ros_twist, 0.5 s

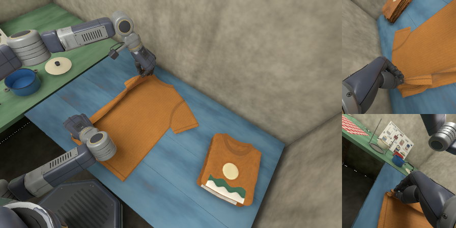R 305 87 828, 3 39 -92, 7 92 39, 0, tips 14 41 124, 22 51 126, 2 49 125, -13 47 122, -28 49 109. L 659 57 892, 9 24 -97, -23 95 22, 0, tips 14 -39 125, 21 -51 126, 4 -51 125, -12 -47 122, -27 -49 109. Base. Camera 214 -353 1531, 48 25 -84, 60 -79 11

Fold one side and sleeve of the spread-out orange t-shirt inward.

right_twist: {linear: {x: -0.001, y: -0.025, z: -0.014}, angular: {x: 0.27, y: -0.02, z: 0.02}}
right_gripper: {position: 0.000}
right_thumb: {thumb_x: 0.000, thumb_y: 0.000, thumb_z: 0.000}
right_index: {index_x: 0.000, index_y: 0.000, index_z: 0.000}
right_middle: {middle_x: 0.000, middle_y: 0.000, middle_z: 0.000}
right_ring: {ring_x: 0.000, ring_y: 0.000, ring_z: 0.000}
right_little: {little_x: 0.000, little_y: 0.000, little_z: 0.000}
left_twist: {linear: {x: 0.002, y: -0.084, z: -0.057}, angular: {x: 0.33, y: -0.15, z: -0.28}}
left_gripper: {position: 0.000}
left_thumb: {thumb_x: 0.000, thumb_y: 0.000, thumb_z: 0.000}
left_index: {index_x: 0.000, index_y: 0.000, index_z: 0.000}
left_middle: {middle_x: 0.000, middle_y: 0.000, middle_z: 0.000}
left_ring: {ring_x: 0.000, ring_y: 0.000, ring_z: 0.000}
left_little: {little_x: 0.000, little_y: 0.000, little_z: 0.000}
cmd_vel: {linear: {x: 0.000, y: 0.000}, angular: {z: 0.000}}
